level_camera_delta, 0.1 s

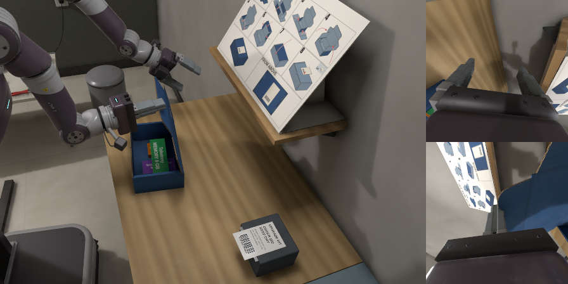R -112 564 720, 90 -3 44, 3 100 1, 0. L -51 646 971, 81 58 8, 58 -79 -20, 94. Base. Camera 846, 4 69 72, 100 -5 0

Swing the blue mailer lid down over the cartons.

R487529496499499503501 L501501500500500500500 B500500500
